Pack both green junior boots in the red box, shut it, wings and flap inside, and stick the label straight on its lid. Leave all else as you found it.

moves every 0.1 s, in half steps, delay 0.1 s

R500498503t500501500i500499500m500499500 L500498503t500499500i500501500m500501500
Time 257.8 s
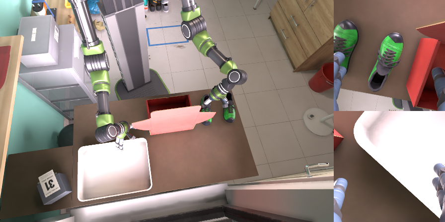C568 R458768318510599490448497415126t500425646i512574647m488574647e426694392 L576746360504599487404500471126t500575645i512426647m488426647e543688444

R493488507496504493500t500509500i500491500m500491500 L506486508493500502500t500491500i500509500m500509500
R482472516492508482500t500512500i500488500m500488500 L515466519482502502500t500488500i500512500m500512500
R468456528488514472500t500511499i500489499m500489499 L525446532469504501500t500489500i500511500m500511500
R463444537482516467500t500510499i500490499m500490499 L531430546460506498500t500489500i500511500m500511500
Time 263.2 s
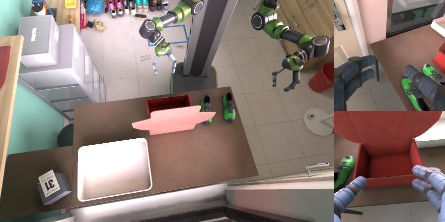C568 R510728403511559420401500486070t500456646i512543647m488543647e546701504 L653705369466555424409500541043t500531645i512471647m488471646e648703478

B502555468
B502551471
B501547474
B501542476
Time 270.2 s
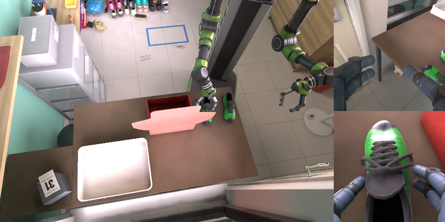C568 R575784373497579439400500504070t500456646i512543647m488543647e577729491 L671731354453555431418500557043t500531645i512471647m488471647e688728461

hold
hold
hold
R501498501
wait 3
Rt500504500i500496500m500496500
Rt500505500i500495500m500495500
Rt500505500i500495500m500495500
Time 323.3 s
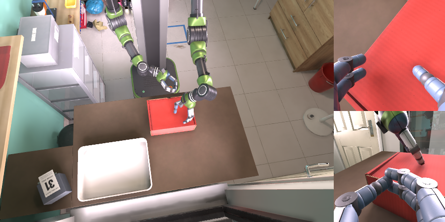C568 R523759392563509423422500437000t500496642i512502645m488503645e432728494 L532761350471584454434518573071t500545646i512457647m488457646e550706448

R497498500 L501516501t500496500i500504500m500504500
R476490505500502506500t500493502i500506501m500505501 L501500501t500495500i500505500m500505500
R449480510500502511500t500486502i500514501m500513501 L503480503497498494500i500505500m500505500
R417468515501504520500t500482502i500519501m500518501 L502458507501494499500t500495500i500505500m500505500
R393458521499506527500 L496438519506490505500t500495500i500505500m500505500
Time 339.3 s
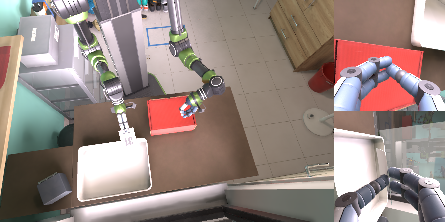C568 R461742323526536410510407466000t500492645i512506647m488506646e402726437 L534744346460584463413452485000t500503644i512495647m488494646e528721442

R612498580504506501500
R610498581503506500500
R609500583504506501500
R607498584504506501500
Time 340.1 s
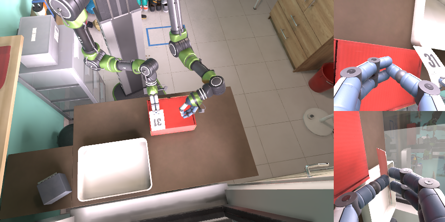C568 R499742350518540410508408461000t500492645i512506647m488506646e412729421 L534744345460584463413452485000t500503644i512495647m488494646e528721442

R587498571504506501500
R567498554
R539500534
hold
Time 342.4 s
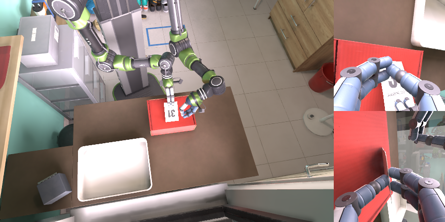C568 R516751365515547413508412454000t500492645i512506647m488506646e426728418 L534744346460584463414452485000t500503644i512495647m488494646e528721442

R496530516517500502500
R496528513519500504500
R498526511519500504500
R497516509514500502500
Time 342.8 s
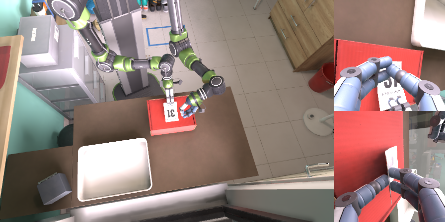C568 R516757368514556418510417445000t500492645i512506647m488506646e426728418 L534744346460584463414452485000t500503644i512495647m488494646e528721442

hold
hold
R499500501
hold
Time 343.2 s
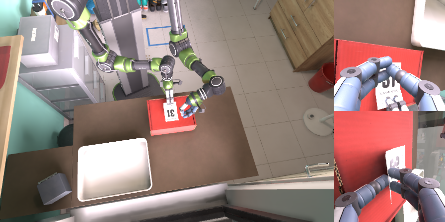C568 R516760369513561422511421440000t500492645i512506647m488506646e427728418 L534744346460584463414452485000t500503644i512495647m488494646e528721442

hold
L483514506506494505500
L468530511513488509500
L451548517519482515500
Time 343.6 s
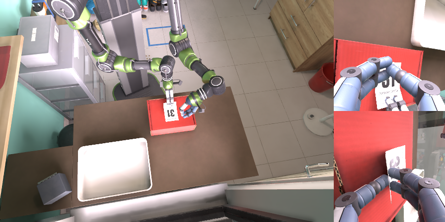C568 R516760369513561422511421440000t500492645i512506647m488506646e427728418 L534744346460584463414452484000t500503644i512495647m488494646e528722442

L444556519523478516500
L441560522523476516500
L443560520523476516500
L457550517516482512500
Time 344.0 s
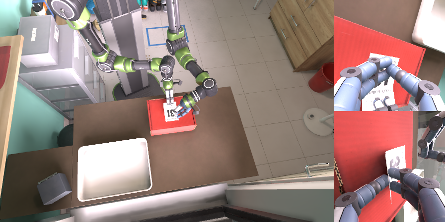C568 R516760369513561422511421440000t500492645i512506647m488506646e427728418 L525753349456584469421447468000t500503644i512495647m488494646e523724448

L469540512510488510500
L485532508
L492530509
L496528507
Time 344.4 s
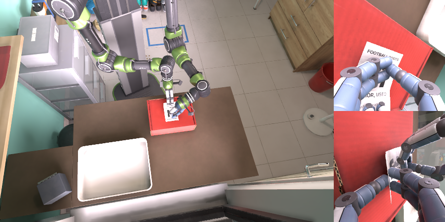C568 R516760369513561422511421440000t500492645i512506647m488506646e427728418 L519761351453584472428445457000t500503644i512495647m488494646e520726452

L497526506i500502499
L497524506m500498501
hold
Lt500498499i500498501
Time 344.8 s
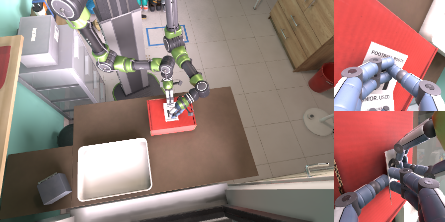C568 R516760369513561422511421440000t500492645i512506647m488506646e427727418 L519764351453584471428445457000t500505645i512499645m488499644e520726453

Li500497502
Lt500498499
Li500496502
Rt500502499i500498499m500499499
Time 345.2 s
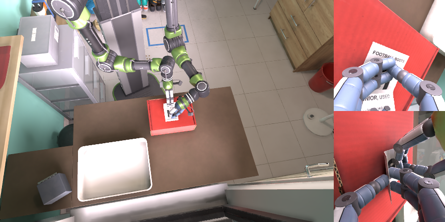C568 R516760369513561422511421440000t500492645i512506647m488506646e427727418 L519764352453584471428445457000t500506645i512500644m488499644e520726453

Rt500499500i500499500m500499500 Lt500498499m500494502
Rt500499500i500502500m500502500 Li500495502
Rt500498500i500503500m500503500
Rt500497499i500505500m500505500 Lt500498499
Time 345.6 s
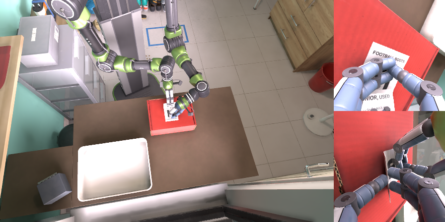C568 R516760369513561422511421440000t500490646i512506647m488506646e427727418 L519764352454584471428445457000t500506645i512500644m488499644e520726453

Rt500493499i500510500m500509500 Lt500499499
Rt500492499m500508501
Rt500493500 Li500494502
Rt500496500
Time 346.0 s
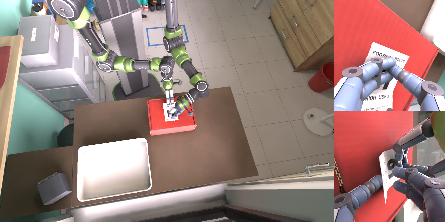C568 R516760369513561422511421440012t500484645i512513647m488512646e427727418 L519764352454584471428445457000t500507644i512500644m488499643e520726452

Lm500493502
Rm500501500
Lt500499500
Rt500501500
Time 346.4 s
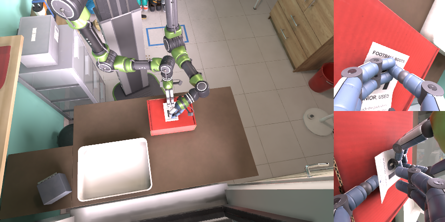C568 R516760369513561422511421440022t500478646i512517647m488516647e427727418 L519764352454584472428446457000t500507644i512500644m488499643e520726452

Rt500502500
Rt500502499 Lm500493503
Rt500502499 Li500494503
R499498501t500502499 Lt500500499
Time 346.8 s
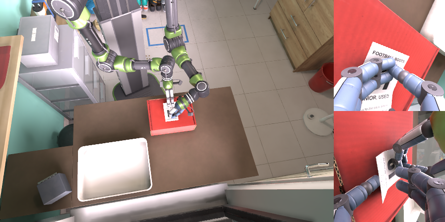C568 R516760369513561422511421440020t500480645i512517647m488517647e427727418 L519764352454584472428446457000t500507644i512500644m488499643e520726452

R497498509t500502500 Li500493503
R495496517
R494496524t500502500
R494494530
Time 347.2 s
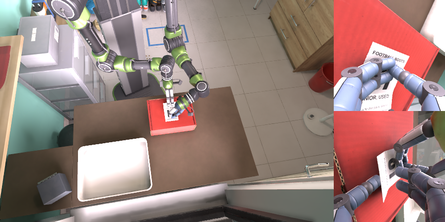C568 R516760370513561422510421440020t500480646i512517647m488517647e427728418 L519764352454584472428446457000t500507643i512500643m488499643e520726452

R494492536
R493492540
R493490543 Li500492503
R493488546t500503498
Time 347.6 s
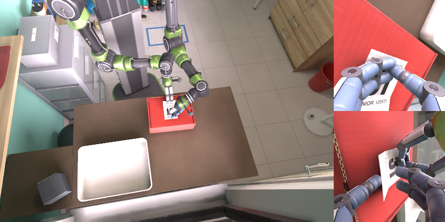C568 R515759374513561422510421440020t500480647i512517647m488517647e426728418 L519764352454584472428446457000t500508643i512501643m488499643e520726453

R494488538
Lt500500501
Lt500500501
Rt500499500 L497516500501500501500t500499500
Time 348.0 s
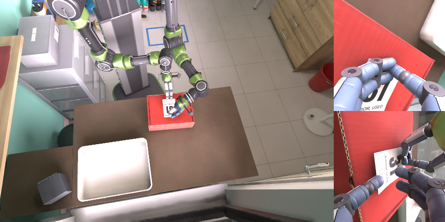C568 R514758380513561422510421440017t500483645i512517647m488517647e425728419 L519764352454584471428446457000t500508644i512501643m488500643e520726453

Rt500499501 Lt500500499
hold
Li500491503
hold
hold
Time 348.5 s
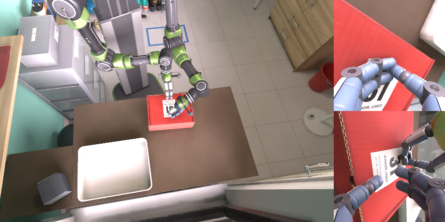C568 R514758380513561422511421440018t500482646i512517647m488517647e425728419 L519764352454584472428446457000t500508643i512501643m488500643e520726453

hold
R500500497
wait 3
R484486502t500496500i500504500m500504500 L499506518499506501500
R468472502t500489500i500511500m500511500 L502498532499512501500m500493503
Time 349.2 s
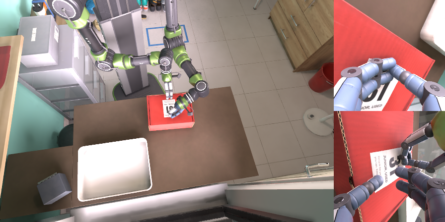C568 R514758379513561422511421440018t500482646i512517647m488517647e425728419 L519764352454584472428446457000t500508643i512501643m488500643e520726453

R436468495496502499500 L518500531501512501500
R412470486493506499500 L532506516501508501500
R392474481490508499500 L528508505
R386476475490508499500 L514508500
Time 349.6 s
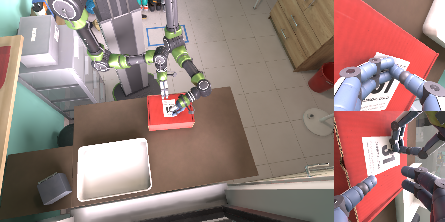C568 R506753378513560421510420441038t500472646i512527647m488527647e417729420 L521764356452584475426446461000t500508643i512499643m488498644e521726453

R387478474490508499500 L481508496m500495502
R393480474490506499500 L453508494
R410482479490506499500 L429508494t500500501m500496502
R430486484 L422508498i500494503
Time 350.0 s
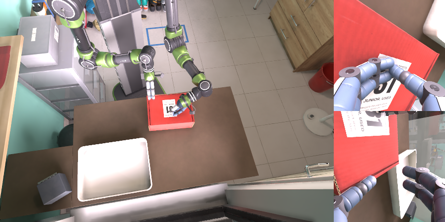C568 R487749374510556418506417445040t500471646i512528647m488528647e401728422 L521764355452584475426445461000t500508643i512498643m488498644e521726452

R457490490494504500500 L437510518
L459510538m500497502
L481510553
L496510557t500499500m500497502
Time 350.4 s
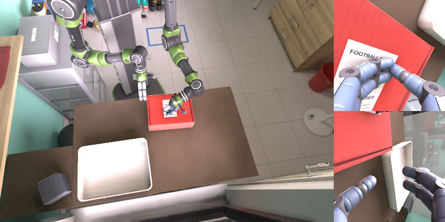C568 R478747372508553416505415447040t500471646i512528647m488528647e392726424 L511764356452584475425446461000t500508644i512498643m488498644e517727457

R500500503 L523510546i500494503
L548508528
L567508516
L573506513
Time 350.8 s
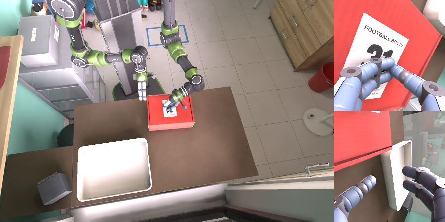C568 R477747372508553415505415448040t500471646i512528647m488528647e392726424 L513764364452584475426445461000t500508644i512499643m488499644e515728462

L555508526i500494503
L531508543
L508508556
L491506557
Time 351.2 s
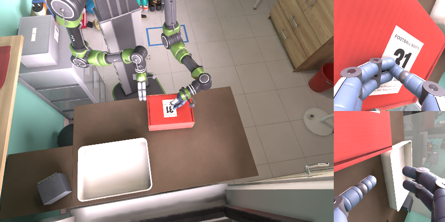C568 R478748371508553415505415448040t500471646i512528647m488528647e392726424 L523764367452584475426445461000t500508644i512500643m488499644e517728461

L465506541
L444506519
L428506504
L423504497
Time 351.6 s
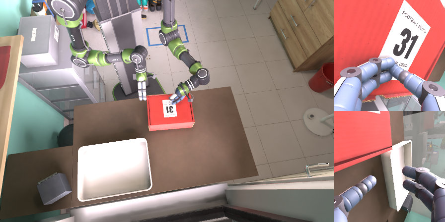C568 R478747372508553415505415448040t500471646i512528647m488528647e392726424 L519765374452584474426445461000t500508644i512499644m488498644e513728468

L442494495
L469478495
L497460492t500499500i500496502
L514448491t500494498i500502499m500502499
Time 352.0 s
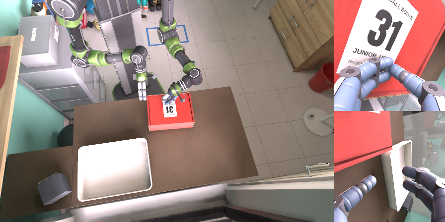C568 R478748372508553415505415448040t500471646i512528647m488528647e392726424 L509764373452584475425446461000t500507644i512496645m488496645e511729471

L515458492t500485493i500511495m500510496
L508476497t500478486i500518490m500516491
Lt500485491i500513494m500512494
Lt500493496i500507497m500506497
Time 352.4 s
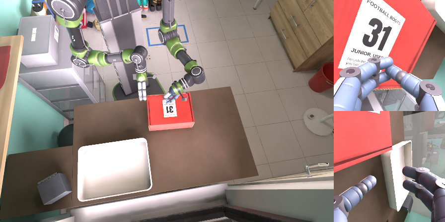C568 R478747372508553415505415448040t500471646i512528647m488528647e392726424 L511757371452584475426446461000t500502642i512497644m488497645e512729469

Lt500499500i500501500m500501500
Lt500504502i500498501m500497501
Li500498501m500497501
hold
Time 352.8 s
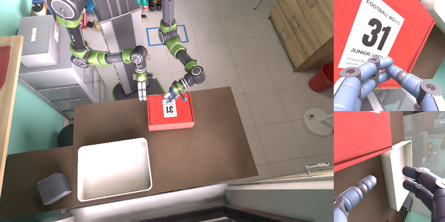C568 R478747372508553415505415448040t500471646i512528647m488528647e392726424 L511756371452584475426446461000t500504643i512496645m488495645e512728469

R499498504
hold
hold
hold
Lt500500501m500501500
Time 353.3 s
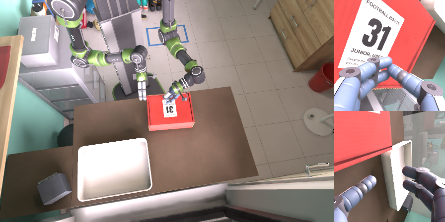C568 R478747372508553415505415448040t500471646i512528647m488528647e392726424 L511756371452584475426446461000t500505643i512495646m488494646e512728469

hold
Li500501500
L508494500499500499500t500503501i500497501m500498501
L522482494496502499500t500517502i500484502m500486501
L545468484494504497500t500525502i500471501m500473501
L566454477491506495500t500528500i500476500
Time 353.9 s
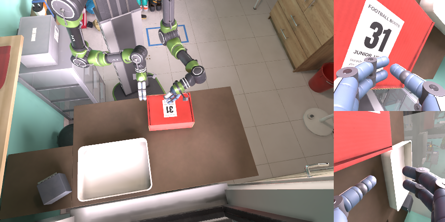C568 R478747372508553415505415448040t500471646i512528647m488528647e392726424 L513755371452584474425445462010t500514645i512487647m488487647e513728468

L578446472491506495500t500522499i500479499m500480499
L585440470490506493500m500489499
L587440469490506493500t500505500
L585440470490506493500i500498500m500497500
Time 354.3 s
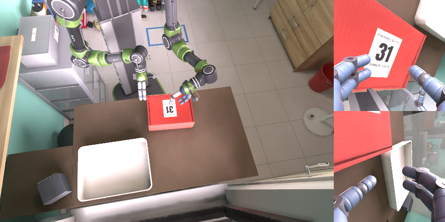C568 R478747372508553415505415448040t500471646i512528647m488528647e392726424 L527746366453584471422446468059t500540645i512463647m488464646e519727459

L577446473491506495500
R499500501 L562458478494506495500t500499500
L541472486496504496500
L520484494
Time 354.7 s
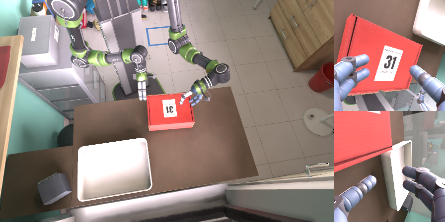C568 R478747372508553415505415448040t500471646i512528647m488528647e392726424 L539738361455584469420447473061t500539645i512461647m488462646e528724450

hold
hold
L499498501
hold
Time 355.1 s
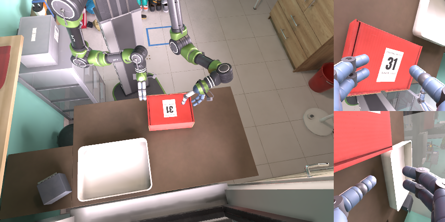C568 R478747372508553415505415448040t500471646i512528647m488528647e392726424 L541736360455584469419447474060t500539645i512462647m488462646e529723448

hold
hold
hold
hold
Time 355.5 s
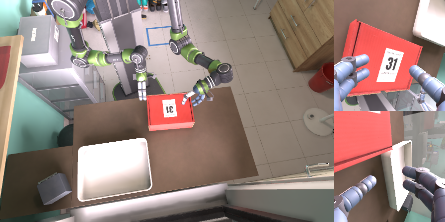C568 R478748372508553415505415448040t500471646i512528647m488528647e392726424 L541736360455584469419447474060t500539645i512462647m488462646e530723448

hold
hold
hold
hold
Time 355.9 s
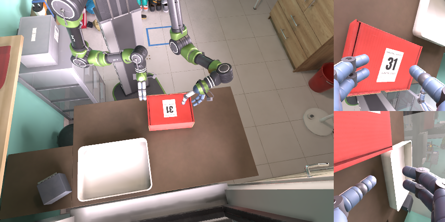C568 R478747372508553415505415448040t500471646i512528647m488528647e392726424 L541736360455584469419447474060t500539645i512462647m488462646e529723448

done
